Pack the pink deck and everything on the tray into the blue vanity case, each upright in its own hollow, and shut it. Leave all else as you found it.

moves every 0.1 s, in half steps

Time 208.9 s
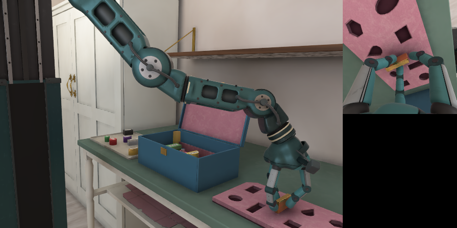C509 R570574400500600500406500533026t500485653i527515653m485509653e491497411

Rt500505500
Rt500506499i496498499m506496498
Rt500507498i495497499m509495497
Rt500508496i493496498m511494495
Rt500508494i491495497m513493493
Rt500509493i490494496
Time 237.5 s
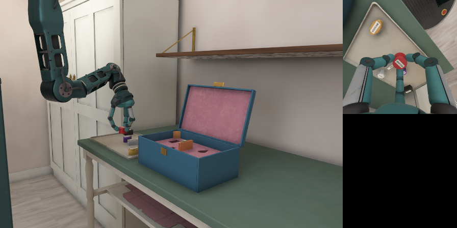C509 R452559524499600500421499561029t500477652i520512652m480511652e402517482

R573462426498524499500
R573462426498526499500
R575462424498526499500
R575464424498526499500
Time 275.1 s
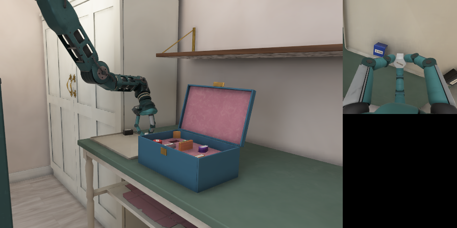C509 R475571551506600497447506584023t500480652i518510652m483510653e425503515

R533428452
R546432434499498502500t500507497i492495495m509494495
R554436425499496502500t500508497i490494495m510494495
R555440423i490494495
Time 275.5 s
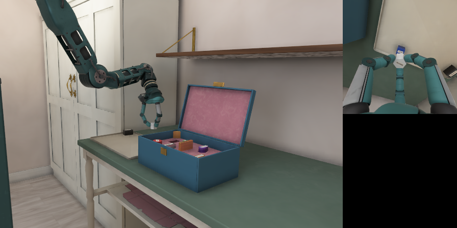C509 R484556539506600497446506584023t500480652i517510652m484509652e426506507

R553440422500498500500m511494495
R553440422498496499500
R555440423498496499500
R555440423498496499500
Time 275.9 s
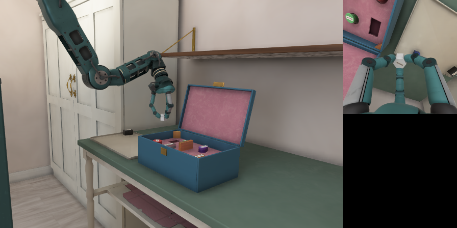C509 R496543522506600497444506582023t500480652i517510652m484509652e431506501

R556446422500496500500
R557456420500496500500
R560474417498496499500
R561500413498494499500
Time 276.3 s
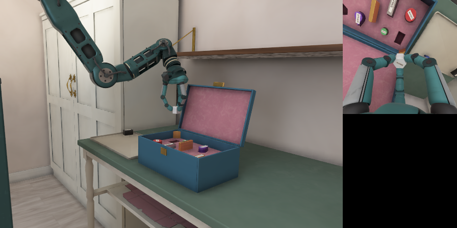C509 R508534504506600497441506581023t500480652i517510652m484509652e439504495

R562520411500494500500
R562528411500496500500
R562532411498496499500
R561532413500496497500
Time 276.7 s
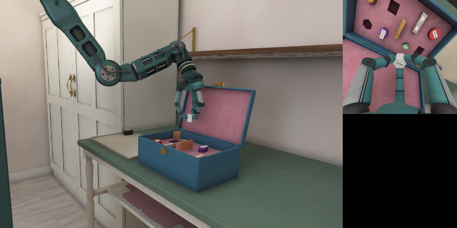C509 R522539485505600497438506578023t500480652i517510652m484509652e446502487

R560532414500496497500
R561532413
R560536417498498499500
R555544426
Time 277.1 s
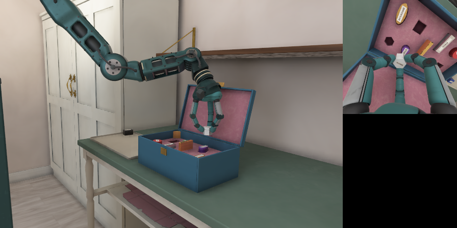C509 R535546466506600497436506577023t500480652i517510652m484509652e454496478

R538550446501498498500
R520552470
R509540489
R503520500
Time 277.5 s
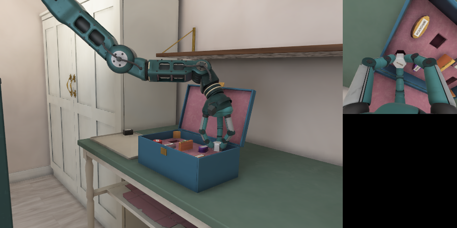C509 R540556458505600498436505576023t500480652i517510652m484509652e460490474

hold
R500500503498500499500
hold
hold
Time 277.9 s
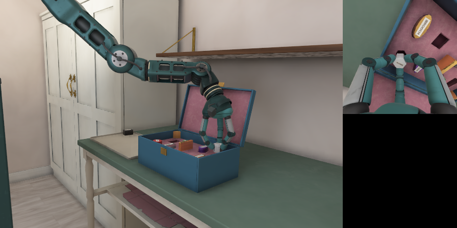C509 R541557458507600497436506576023t500480652i517510652m484509652e460490474

R499506502
R499510502
R499512502i491493496m510493494
R500510500i491493496m510493494
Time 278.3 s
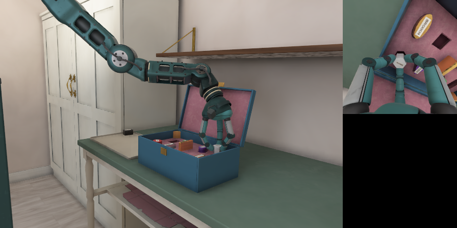C509 R540559458507600497436506576023t500480652i517510652m484509652e460490475

R500510500499500502500i491493496m510493495
R500508500i491493495m510493495
R499508502i491493495m510493495
R500508500i491493495m510493494
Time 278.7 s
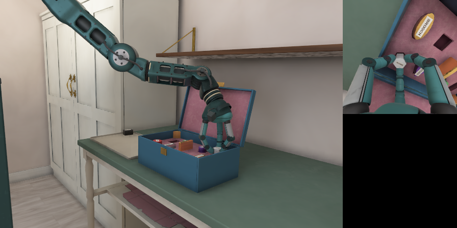C509 R540561458506600497436506576023t500480652i517510652m484509652e461489475

R500510500i491493496m510493495
R500508500i491493496m510493495
R500506500i491493496m510493495
Ri491493495m510493495
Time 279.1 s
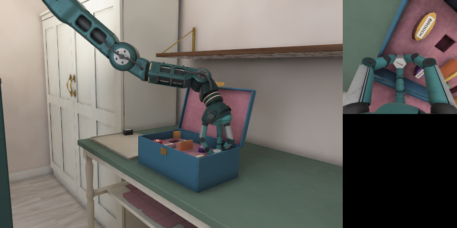C509 R540563458506600497436506576023t500480652i517510652m484509652e462488475

Ri491493495m510493495
Ri491493495m510493495
Rt500506498i493495497m508494496
Rt500502499i498498499m503498499
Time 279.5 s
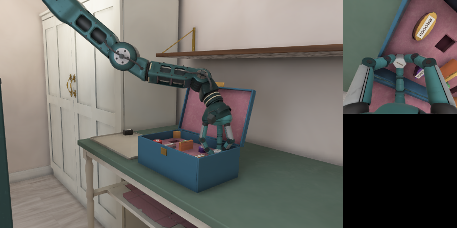C509 R540563458506600497436506576023t500480652i517510652m484509652e462488475

Rt500499500i501500500m499500500
Rt500499500i501501500m499501500
R499496502t500498500i502501500m498501500
R497482503
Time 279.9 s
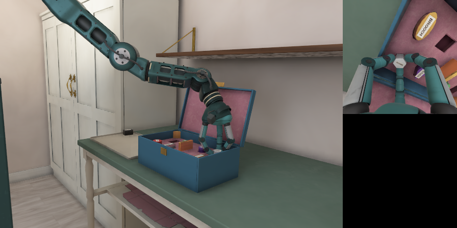C509 R540562458506600497436506576027t500478652i519511652m482511653e462489475

R495466506
R482454521500498500500m498501500
R467448542i501501500
R451458564500496500500t500499500
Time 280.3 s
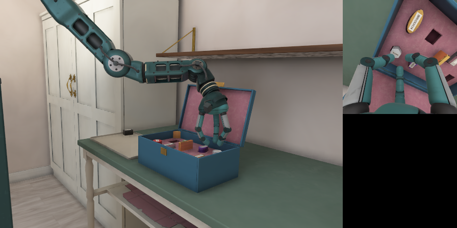C509 R537553463506600497435507576029t500477652i520511652m480511653e455495477

R440472580502496501500
R435482586502494504500
R436486587502494504500
R436488587502492504500
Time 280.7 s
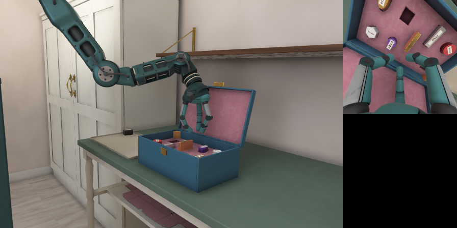C509 R523548481505600498432505573031t500476652i521512652m480512653e444503484

R435490586502492504500
R435492586502492504500
R435494586503492503500
R435500586503490503500
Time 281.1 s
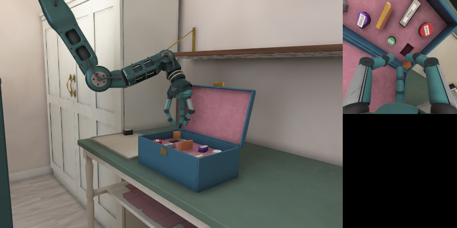C509 R509546499504600499427504569031t500476652i521512652m480512653e434508490

R435506586502490504500
R436512587502490504500
R437514586503490503500
R436516585503490503500
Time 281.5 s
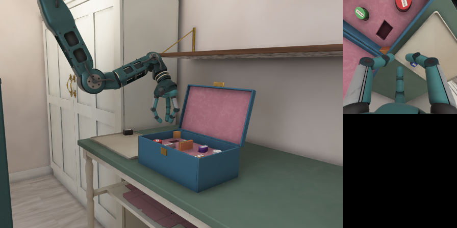C509 R495548518502600500422502563031t500476652i521512652m480512653e427510495

R434518583503490503500
R436516585503490503500
R435516586503490505500
R436516587503490505500
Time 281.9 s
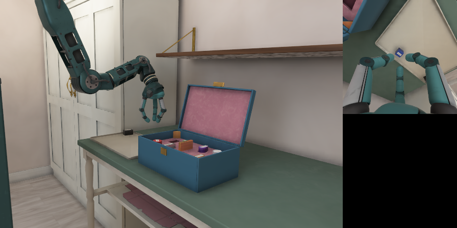C509 R482551534501600502418500558031t500476652i521512652m480512653e421510500

R437516586503492503500
R436516585503492503500
R436518585503492503500
R436516585503492503500
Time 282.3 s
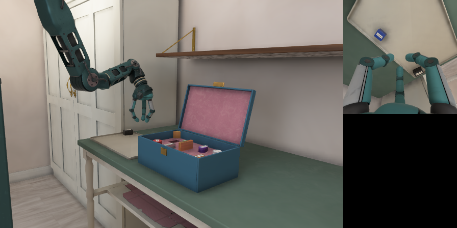C509 R466556555498600503414497552031t500476652i521512652m480512653e418509507

R436516585503492503500
R436516585503494503500
R436518585503494503500
R440524580
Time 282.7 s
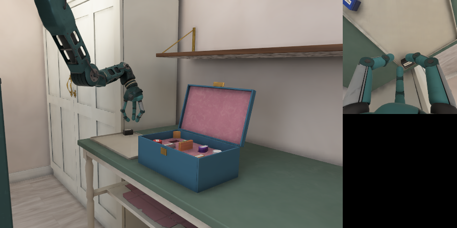C509 R452559574497600505412495547031t500476652i521512652m480512653e414504518

R448534571503496500500
R465546547
R483548523
R495532506
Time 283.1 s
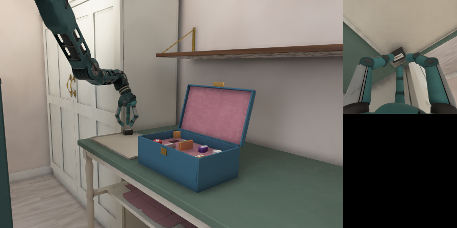C509 R444569585497600505411495546031t500476652i521512652m480512653e412499527

R499510502
hold
hold
R500510500499498502500t500497500i503502500m497502500
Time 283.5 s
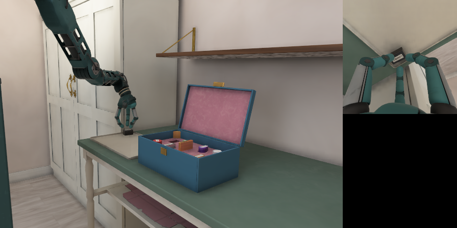C509 R444570585497600506411494546031t500476652i521512652m480512653e412498527

R502518501
R502524501
R502526501500498500500
R500522500
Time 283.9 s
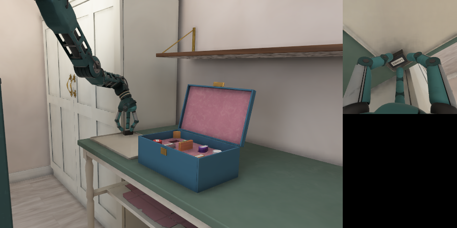C509 R444574585496600505411494545037t500473652i523514652m477513653e413497529

R500516500
R500510500
hold
hold
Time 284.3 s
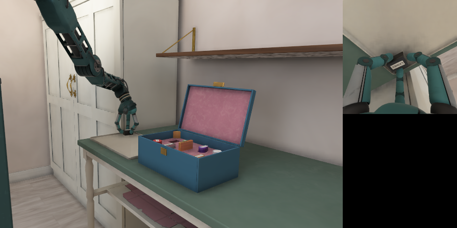C509 R444577585496600505410494544038t500473652i524514652m477514653e413496530

hold
Rt500505500i496498500m505497500
hold
Ri496498500
Rt500499500i496498500m501500499
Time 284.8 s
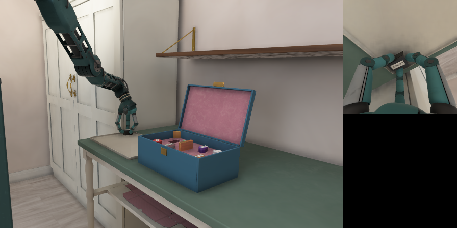C509 R444577585496600505410494544031t500476653i521512653m479512653e413496530

Rt500502499i498499499m504498498
Rt500506498i494496497m508495496
Rt500509497i492495496m511493496
Rt500507497i494496497m508495496
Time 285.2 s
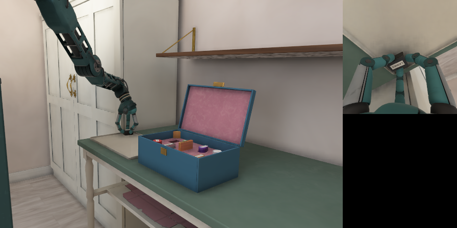C509 R444577585496600505410494544028t500477652i519511652m481511652e413496530

R500490500m508495497
R501472498
R510456485t500507498m508495497
R524446465
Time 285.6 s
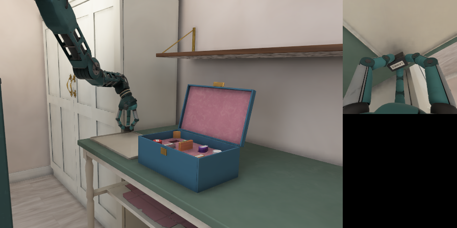C509 R446570583496600505410494544028t500477652i519511652m481511652e413499527

R537450445i494496497m509494496
R549460427500498500500t500508497i492495497m510493496
R558470416t500509496i491494496m511493495
R560474414500496500500i491494496m511493495
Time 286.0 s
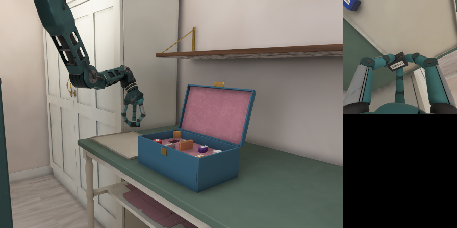C509 R455563570496600506410494543028t500477652i519511652m481511653e415507514

R558476416i492494496m511493495
R558476416500496500500m511492494
R558476416500496500500m511492494
R558476416499496502500i492494496m511492494
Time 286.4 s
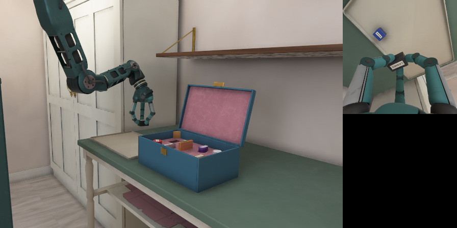C509 R469557549495600506409493540028t500477652i519511652m481511652e416511502

R558476416497496500500i492494496m510492495
R558476416498496499500i492494496m510492495
R558476416498496499500i492494496m510492495
R558474416500496500500i492494496m510492495
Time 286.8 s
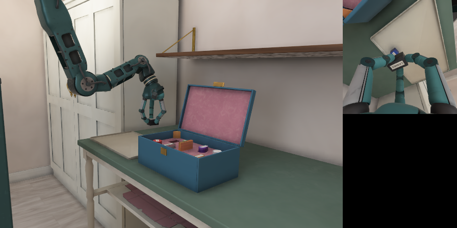C509 R480552533495600505408493538028t500477652i519511652m481511652e419512495

R558474416500496500500i492494496m510492495
R558476416498496499500i492494496m510492495
R560482417498496499500i492494496m510492495
R558492416i492494496m510492495
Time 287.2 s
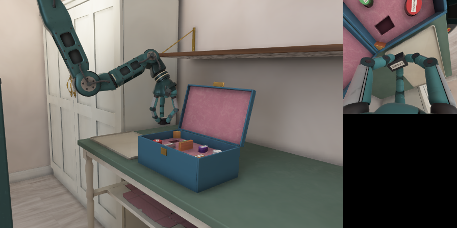C509 R495547512495600505406493534028t500477652i519511652m481511652e425512490

R556508419500498500500i492494496m510492495
R550528429i492494496m510492495
R536540449i492494496m509492495
R519546472i492494496m509492495
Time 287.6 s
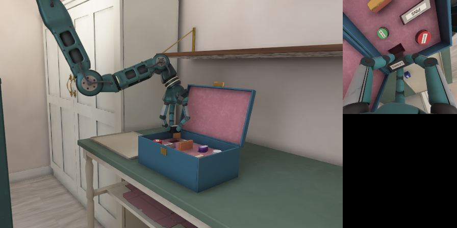C509 R504553499494600505406493534028t500477652i519511652m481511652e429511485

R508536488i492494496m509491495
R500518497t500509496i493494496m509491495
Ri493494496m509491495
Ri493494496m509491495
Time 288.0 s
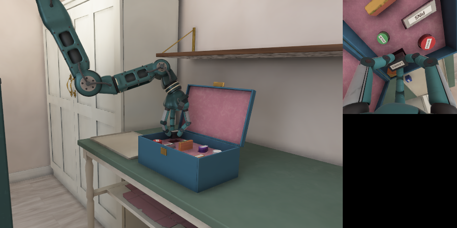C509 R505557498495600505406493534028t500477652i519511651m481511652e428511484

Ri493494496m509491495
R500502500501498498500i493494496m509491495
R500508500503496500500i493494497m509491495
R501512498504496501500i493494497m509491495
R501512498504496501500i493494497m509491495
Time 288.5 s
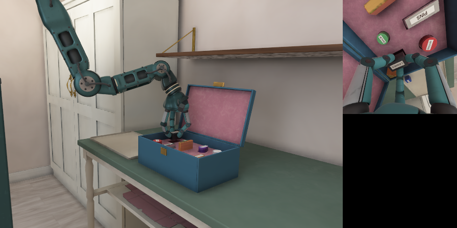C509 R505558498495600507405493532028t500477652i519511651m481511652e428511484

R500510500t500510496i493494497m509491495
R500508500i493494497m509491495
R500508500i493494497m509491495
R500510500i493494496m509491495
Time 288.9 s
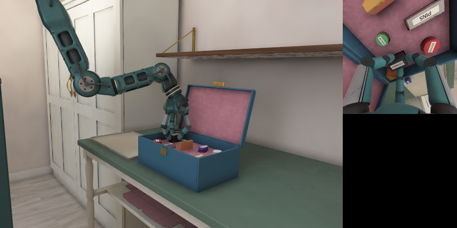C509 R505560498494600508405492531028t500477652i519511652m481511652e428511483

R500510500i493494496m509491495
R500510500i493494496m509491495
Ri493494497m509491495
Ri493494497m509491495
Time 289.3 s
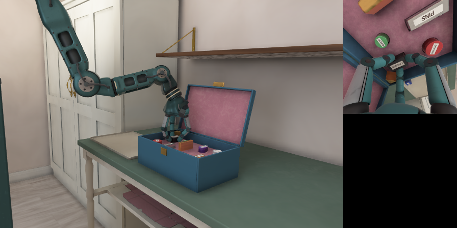C509 R505562498494600508405492531028t500477652i519511651m481511652e427511483

R499502502t500509496i493494497m509491495
Ri493494497m509491495
Ri493494497m509491495
Ri493494497m509491495
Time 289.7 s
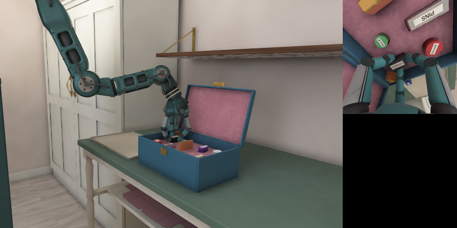C509 R505562498494600508405492531028t500477652i519511652m481511652e427511483

Rt500505499i497497499m505495498
R500502500t500500501i499500500m501500500
Rt500499500i501500500m499500500
R500502500t500498500i501501500m499501500
R499492502t500497499i502501499m498501499
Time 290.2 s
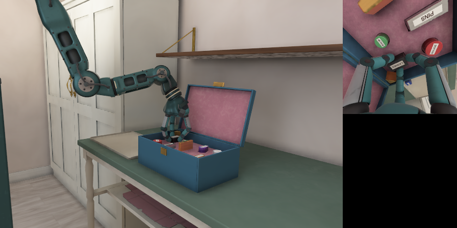C509 R505562497494600508405492531031t500475652i521512652m480512653e427511483

R496476505t500498500
R492458519499504502500
R482446537497512500500
R473452556496520499500m499501500
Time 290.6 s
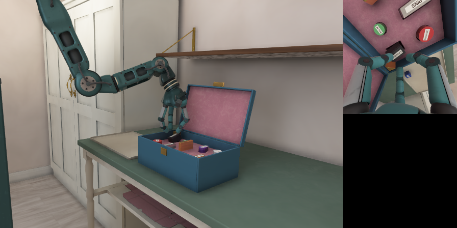C509 R502553503495600507407493537034t500474652i522513651m478512652e428511485

R467470566496528499500i500500501
R466486571494534500500i501501501m498501500
R467500566494538500500t500499500
R468510562494538500500
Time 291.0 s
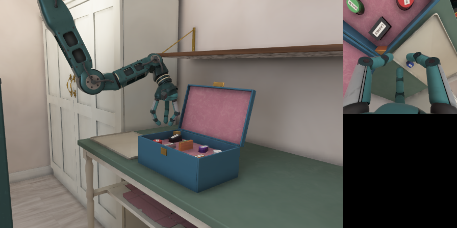C509 R495551518497600504420495559036t500474652i523513652m477513652e427510492

R469518561496536499500
R470526563496536499500
R468532565496536499500
R466540568496534499500
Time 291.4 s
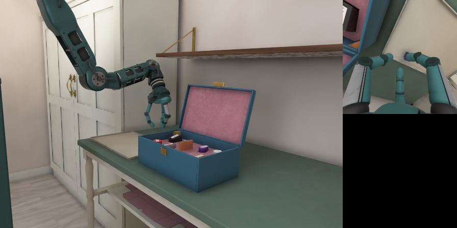C509 R489556530499600501436498577037t500473652i523513652m476514652e428508501

R466552568498530499500
R473558556498522499500
R484558534
R493544515502504501500
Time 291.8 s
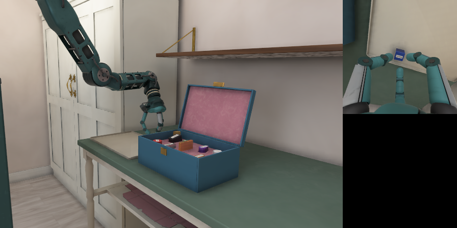C509 R483569541499600499449500586037t500473652i523513652m476514652e429504509

R497520503
hold
hold
hold
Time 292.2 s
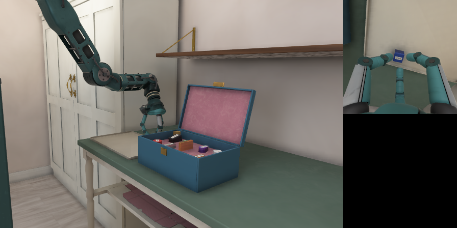C509 R483570542499600500450499586037t500473652i523513652m476514652e429504509

R501510498500498497500t500498500i502501500m498501500
R501518498
R500524500i502501500
R500526500
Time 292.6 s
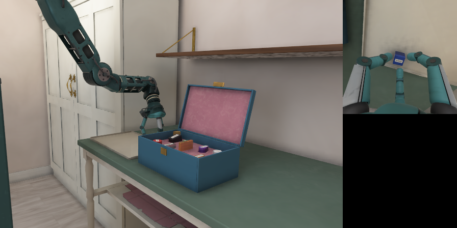C509 R483574541500600500449500586041t500471652i524514652m475515652e429504509

R500522500
R500516500
R500508500
R500504500
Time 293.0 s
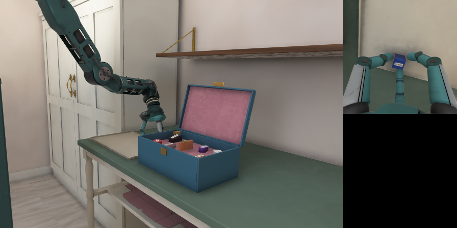C509 R483577541500600500449500586041t500471652i525514652m475515652e430503510

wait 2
Rt500502500i498499500m502499500
Rt500504500i496498500m504498500
Rt500504500
Rt500504500i496498500m504498500
Rt500504500i496498500m504498500
